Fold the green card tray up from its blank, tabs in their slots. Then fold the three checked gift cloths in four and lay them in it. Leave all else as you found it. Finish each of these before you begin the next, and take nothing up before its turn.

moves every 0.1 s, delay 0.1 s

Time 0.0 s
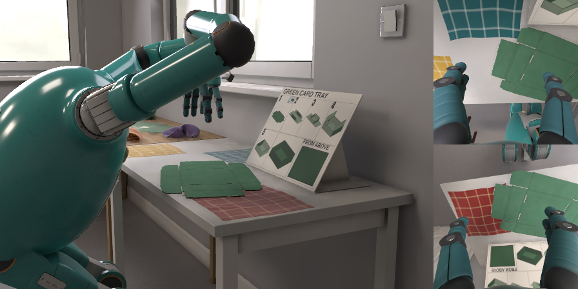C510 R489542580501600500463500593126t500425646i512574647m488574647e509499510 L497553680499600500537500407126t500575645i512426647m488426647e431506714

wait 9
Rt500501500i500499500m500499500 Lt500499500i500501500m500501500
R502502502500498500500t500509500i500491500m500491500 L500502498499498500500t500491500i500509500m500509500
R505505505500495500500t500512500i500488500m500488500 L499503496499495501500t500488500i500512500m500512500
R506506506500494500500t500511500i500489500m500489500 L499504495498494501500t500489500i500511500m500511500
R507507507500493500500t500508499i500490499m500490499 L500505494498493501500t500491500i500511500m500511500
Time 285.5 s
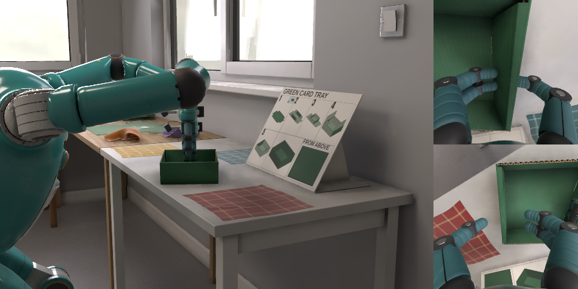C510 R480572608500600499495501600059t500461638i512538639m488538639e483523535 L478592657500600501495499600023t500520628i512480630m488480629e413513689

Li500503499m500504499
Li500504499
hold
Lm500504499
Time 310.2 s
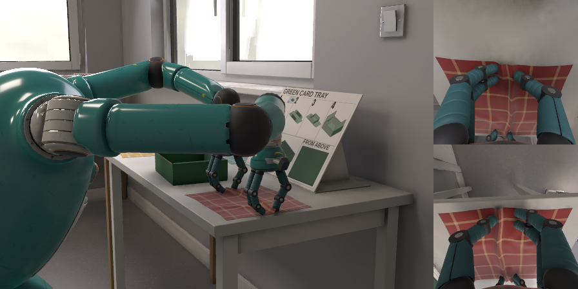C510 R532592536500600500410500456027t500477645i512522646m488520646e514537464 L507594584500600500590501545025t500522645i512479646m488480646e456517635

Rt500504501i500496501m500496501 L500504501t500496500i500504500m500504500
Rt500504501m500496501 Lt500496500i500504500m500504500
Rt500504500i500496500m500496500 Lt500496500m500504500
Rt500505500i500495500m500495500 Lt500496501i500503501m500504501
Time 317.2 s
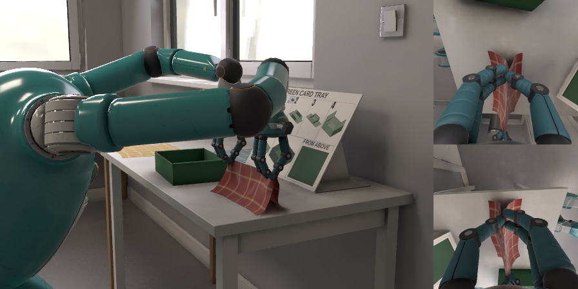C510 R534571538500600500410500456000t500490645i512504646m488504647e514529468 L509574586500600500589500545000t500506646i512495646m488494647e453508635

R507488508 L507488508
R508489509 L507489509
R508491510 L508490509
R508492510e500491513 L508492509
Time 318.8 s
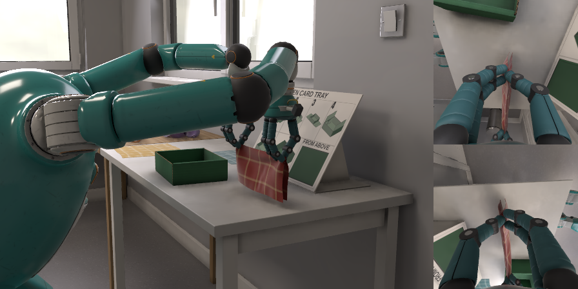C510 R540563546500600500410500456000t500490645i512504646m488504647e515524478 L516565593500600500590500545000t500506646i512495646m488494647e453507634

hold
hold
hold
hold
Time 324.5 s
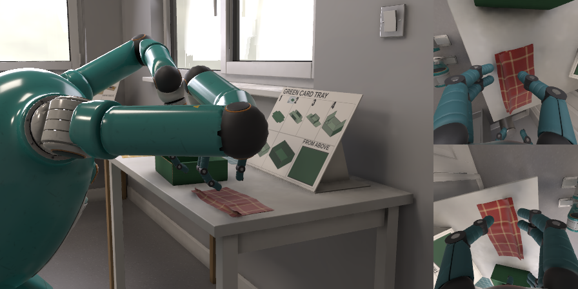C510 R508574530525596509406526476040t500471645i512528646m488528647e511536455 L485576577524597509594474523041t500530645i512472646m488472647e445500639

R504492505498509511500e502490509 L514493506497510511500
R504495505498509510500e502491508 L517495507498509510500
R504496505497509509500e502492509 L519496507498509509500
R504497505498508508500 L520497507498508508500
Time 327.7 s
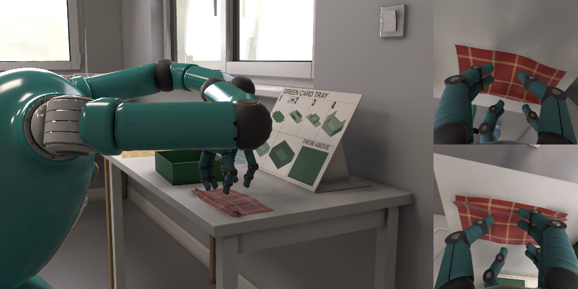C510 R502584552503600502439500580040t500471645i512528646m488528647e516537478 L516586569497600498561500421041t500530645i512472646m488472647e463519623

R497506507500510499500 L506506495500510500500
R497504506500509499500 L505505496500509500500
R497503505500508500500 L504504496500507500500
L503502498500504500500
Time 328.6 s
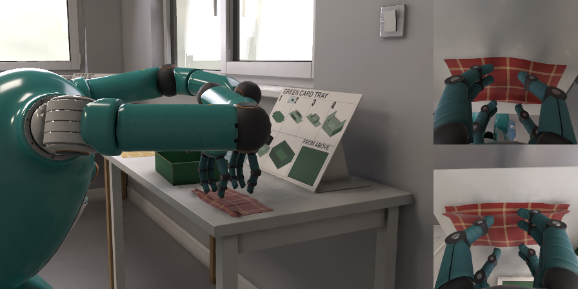C510 R501587556504600502454500589040t500471645i512528646m488528647e516539483 L518589567497600498546500411041t500530645i512472646m488472647e466522618

R500509500 L500509500
R500511500 L500511500
R500511500 L500511500
R500511500 L500511499
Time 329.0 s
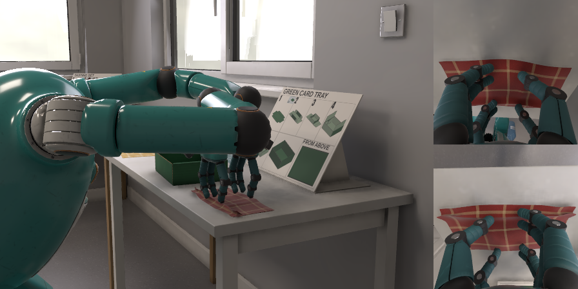C510 R501591556504600501454501589040t500471645i512528646m488528647e516540483 L518593567496600498547500412041t500530645i512472646m488472647e466523619

R500510500 L500510499
R500509499 L500509500
R501508499i500501501 L500508500
R500506499 L500506500t500496500i500503500m500503500
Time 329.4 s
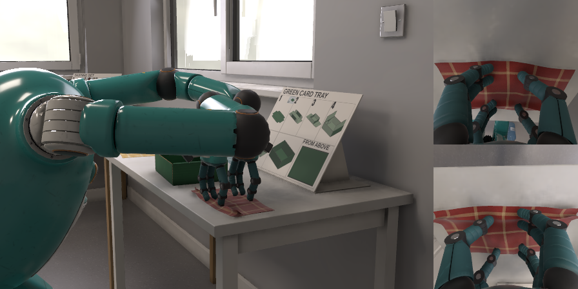C510 R501592556504600502454500589040t500470645i512527646m488528646e515542482 L518594566497600498547500412041t500529645i512472646m488471646e466525618

R500505499t500502500i500500501m500498500 Lt500493498i500505499m500506499
Rt500505499i500497500m500496499 L500505500t500490498i500507499m500508499
Rt500509498i500494499m500493498 Lt500493498
R500504499m500494499 Lt500497500m500503500
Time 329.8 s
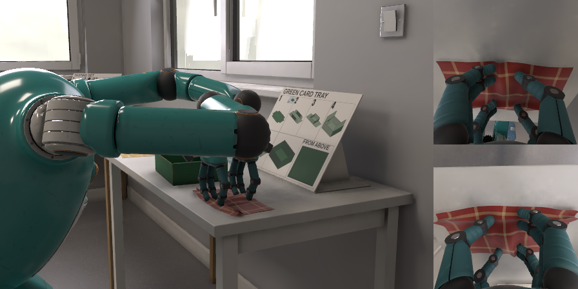C510 R501592556504600502454500589036t500473645i512527645m488526646e515542483 L518595566497600498547500412029t500522643i512476645m488476645e466525618

Rt500504500i500496500m500497500 L500503500t500500501i500501501
Rt500500501i500499501 Lt500502501
R501503499m500500501 Lt500502501m500500501
Rt500498501 Li500499501
Ri500500501 Lt500503501
Rt500498501
Rt500499501 Lt500501501i500500501
Rt500503500i500497501m500497500 L500504500t500497500i500502500m500503500
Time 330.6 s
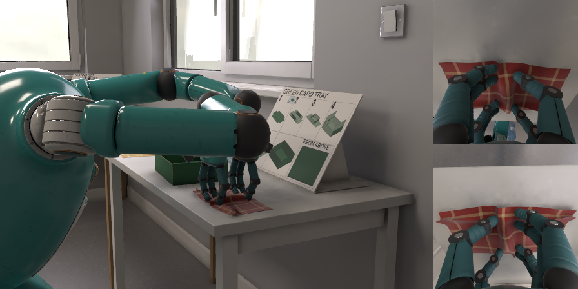C510 R501592556504600502453500589027t500478644i512523645m488522646e515542482 L518594566497600498547500412028t500522644i512478645m488478646e466525618

Rt500505499i500495500m500495499 Lt500495499i500504499m500505499
R501505499t500505499 Lt500494498i500505499
Rt500505499i500495500m500495499 Lt500495499m500505500
Ri500496500 L500504501i500503500m500503500
Rt500503500m500497500 Lt500498500m500503500
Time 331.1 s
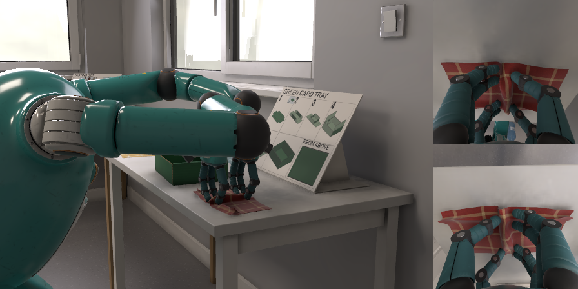C510 R501593556504600502454500589018t500483643i512518645m488517645e515542482 L518595566497600498547500412018t500517643i512482644m488482645e466525618

Rt500503500i500497500m500497500 L500504500t500498500i500503501m500503500
Lt500498500
Rt500502500i500497501m500497500 L500505500t500498500
Rt500502500 Lt500497500i500502500m500502500
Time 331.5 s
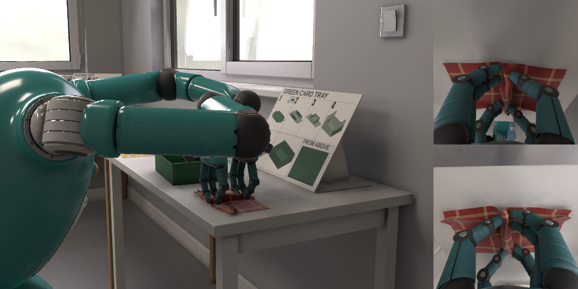C510 R501593556504600502454500589011t500486643i512515644m488514645e515542482 L518595566497600498547500412012t500515643i512485645m488485645e466525618

Rt500502500m500498500 Lm500502500
Rt500503500i500498501m500498500 L500504500i500502500m500502500
R500505499i500498500 Lt500498500m500502500
Ri500497500m500498500 Lm500502500
Rt500503499m500498499 L500505501i500501501m500502500
R501504499 Lt500499500m500502500
Ri500498500m500498499 Lt500499500
Rm500499500 Li500501500m500502500
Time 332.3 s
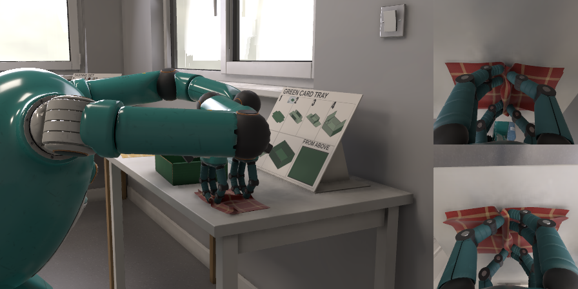C510 R501593556504600502454500589004t500489643i512511644m488510644e515542482 L518595566497600498547500412004t500510642i512489644m488489644e466525619

R500504499 Lt500499500
hold
Rm500499500 Lt500499500
hold
Rt500504499i500497500m500498500 Lt500497499i500502500m500502500
Rt500509497i500493498m500494498 L500504500t500492497i500506498m500506498
R500503499t500510496i500492498m500493497 L500503500t500492497m500507498
Rt500509496i500492498m500493497 Lt500492497i500506499m500507498
R500502499 L501502501
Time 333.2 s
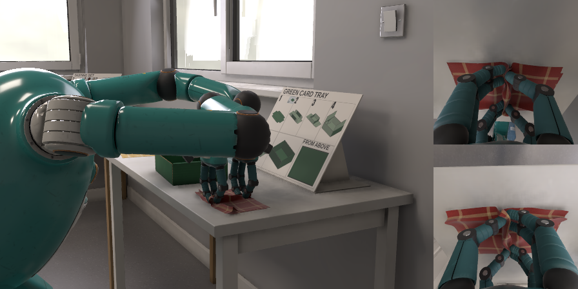C510 R501593556504600502454500589000t500493642i512508643m488507644e515542483 L518595566497600498547500412000t500507642i512492643m488491644e466525619

Rt500508497m500493498
Lt500492497i500506498m500507498
Li500507498
Rt500509496i500493498m500493497 Lm500508498
R500503499 Lt500491496
Rm500492497 Lm500508497
R500502499 Lt500490496m500508497
R500500499 L501500500
R500497499 L501497500i500508498
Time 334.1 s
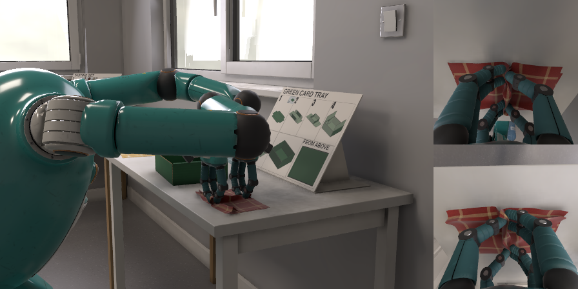C510 R501593556504600502454500589000t500493643i512506644m488506645e515542482 L518595566497600498546500411000t500507643i512492645m488492645e466525618

R500494499t500510496 L500495501t500490495i500508497m500509497
R499493500 L500492501i500509496
R499491500m500492497 L500490500t500489495i500509496
R500489500t500510495i500492497 L501489500m500509496
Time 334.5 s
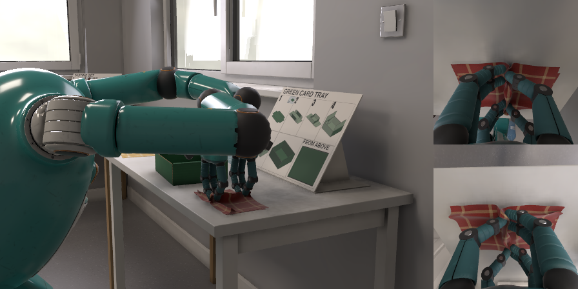C510 R501590556504600502454500589000t500494643i512507644m488506645e516541483 L518592566497600498547500411000t500507643i512492645m488492645e466524619

R500488500 L501489501
R500489500m500491496 L500489501
R500489500 L500489500
R500489500 L500489500
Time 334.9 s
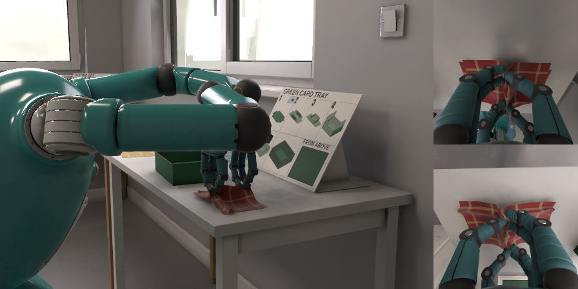C510 R501585556504600502454500589000t500494643i512506645m488506645e516539483 L518587566497600498547500411000t500507643i512492645m488492645e466522619

R500493500 L500493500
Ri500492497
hold
hold
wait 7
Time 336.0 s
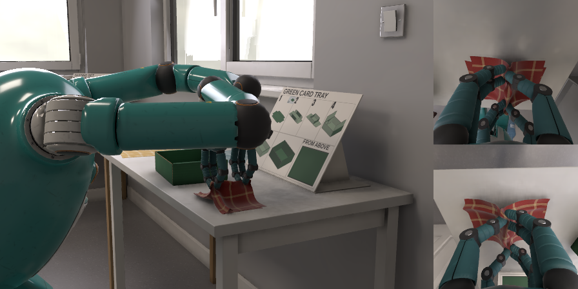C510 R501583556504600502454500589000t500494643i512506645m488506645e516537483 L518585566497600498547500411000t500507643i512492645m488492645e465520619

hold
R499497500 L500497501
R499493500 L500493501
R499490501 L500490501
R500489501 L500489501
R499488502 L499487501
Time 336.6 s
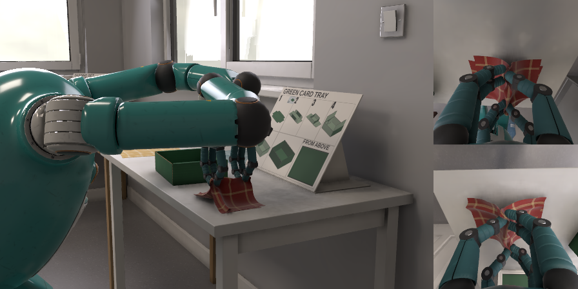C510 R501581556504600502454500589000t500494643i512506645m488506645e516536484 L518583567497600498547500411000t500507643i512492645m488492645e465519619

R499486502 L499486502
R500486502 L499486502
R500486502 L499486501
R499485502e499483500 L499486501
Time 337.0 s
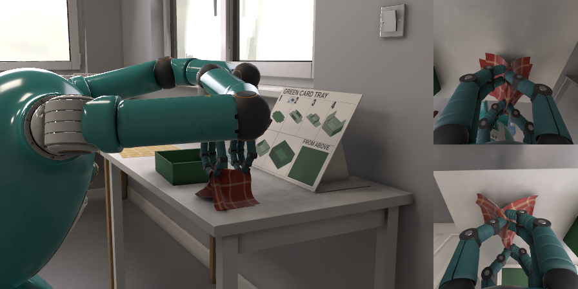C510 R500575556504600502454500589000t500494643i512506645m488506645e515533485 L518577567497600498547500412000t500507643i512492645m488492645e464516619

R499485501e498476499 L499485501
R500485501 L499486501
R500487501 L498487502
R500487502 L499488502
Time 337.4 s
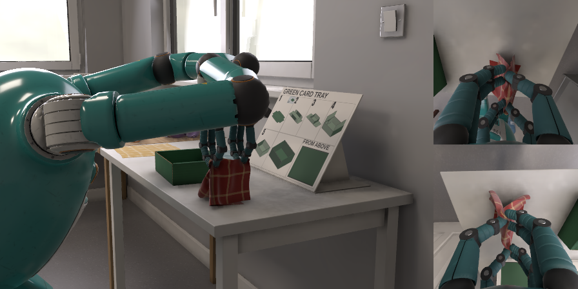C510 R500568557504600502454500589000t500494643i512506645m488506645e515526485 L517570568497600498547500412000t500507643i512492645m488493645e463513619

R499488502 L499488501i500509496m500509496
R499490501 L499490501
R500492501 L500492501
L500495500
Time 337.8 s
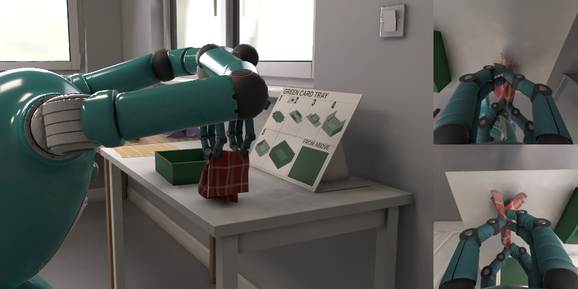C510 R500563558504600502454500589000t500494643i512506645m488506645e514523486 L517565568497600498547500412000t500507643i512492645m488493645e463511619

R500499500
L500500500
hold
hold
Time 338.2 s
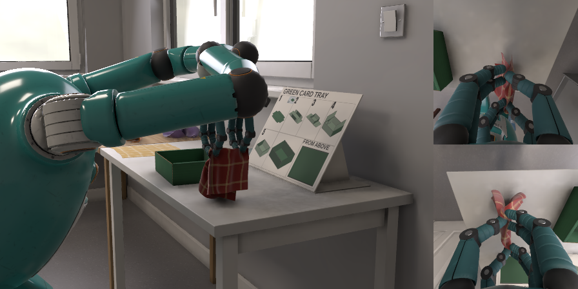C510 R500562558504600502454500589000t500494643i512506645m488506645e514523487 L517564568497600498547500411000t500507643i512492645m488493645e462510619

hold
hold
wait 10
R499497500499500502500e500495500 L500499500499500502500
R499494500498500504500e498491501 L499498500498500504500e501501498
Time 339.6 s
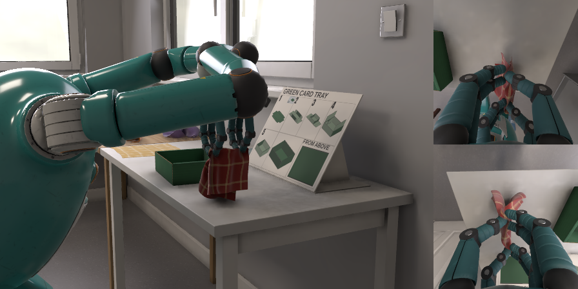C510 R500562558504600502454500589000t500494643i512506645m488506645e514523487 L517564568497600498547500412000t500507643i512492645m488493645e462510619

R499493500498500505500t500511495 L499498499497500505500
R499492500497500506500e498491501 L499498499496500506500
R499491499496500507500e497488505 L498497499496501507500
R498491499496500507500m500491496e497489505 L497497499496501508500
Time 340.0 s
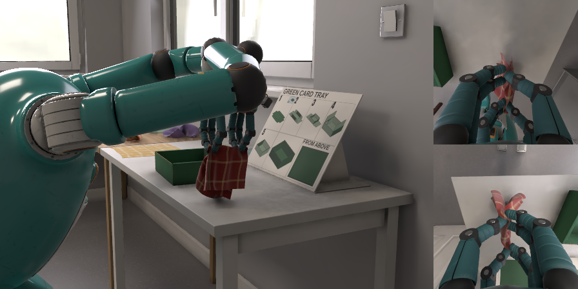C510 R499560558496600498454500589000t500494643i512506645m488506645e514519487 L516563568489599494547499412000t500507643i512492645m488493645e463511618

R498492499496500508500i500491496e497490506 L497498499496500508500
R498492499496500508500e497491507 L497499499496500509500
R498492500495501509500e497492506 L496499499496500509500
R497493499495500509500e497492507 L496501499495500509500
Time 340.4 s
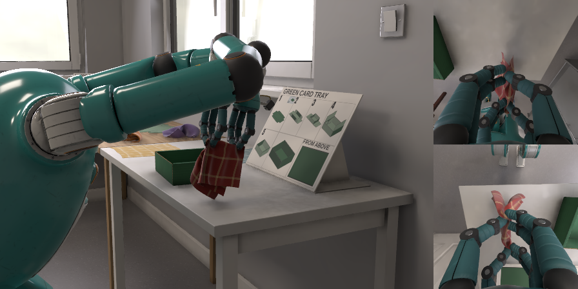C510 R498556557485599492454500589000t500494643i512506645m488506645e512515489 L515562568477597488546500411000t500507643i512492645m488493645e465514615

R497494499495500509500e497493506 L495501498495500509500
R497495499495500509500e497493508 L495501498495500509500
R497495499495500509500e497494507 L495501498496500509500
R496494499496500509500e498496508 L494502498496500509500
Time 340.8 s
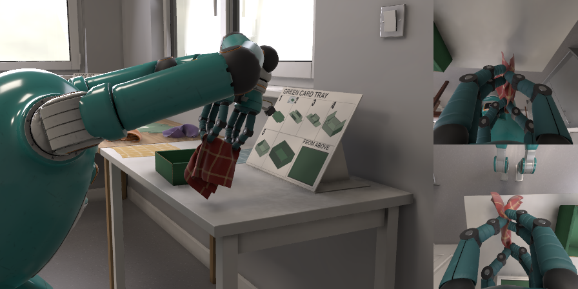C510 R497553557471595485454500589000t500494643i512506645m488506645e511512493 L512562567465592481546499411000t500507643i512492645m488493645e467517612

R496496499495500509500 L493503497495500509500
R496496499495500508500 L493502498495500509500
R496497500496500508500 L493503498496500508500
R496497499496500508500 L493503498496500508500
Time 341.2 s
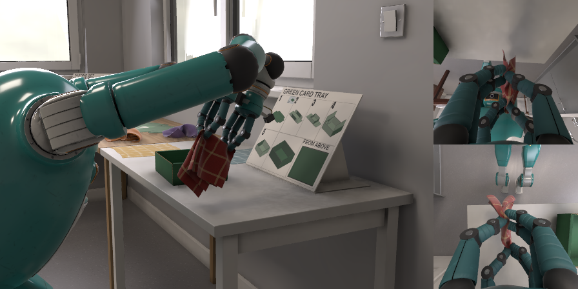C510 R495551556459589478454501589000t500494643i512506645m488506645e510512496 L509563566453584475546500411000t500507643i512492645m488493645e468521610

R496498499496500507500 L494503498496500507500
R496499500497500506500 L494503498497500507500e501504497
R497499500497500506500 L494503498497500506500e501501498
R497499499497500505500 L495503498498500505500e499500499
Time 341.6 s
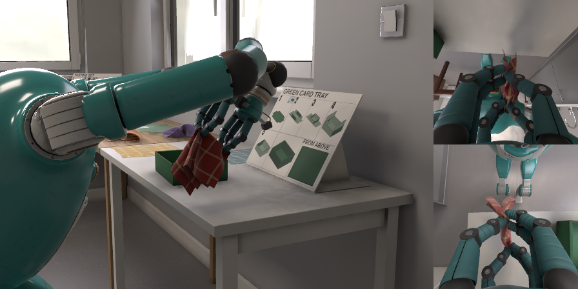C510 R493550556450583474454500589000t500494643i512506645m488506645e510514499 L506564565444577470546500411000t500507643i512492645m488493645e469524609

Le500501499
hold
hold
hold
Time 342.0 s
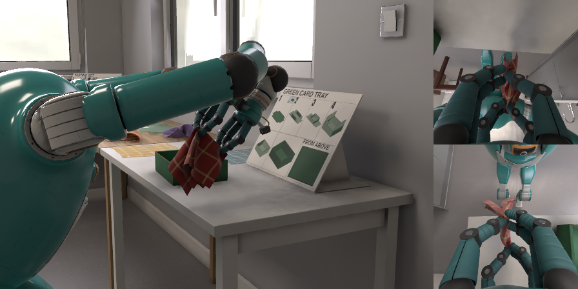C510 R492549556446580472454500589000t500494643i512506645m488506645e510515500 L505564564441574469546500411000t500507643i512492645m488493645e469524608

hold
hold
R500500500
hold
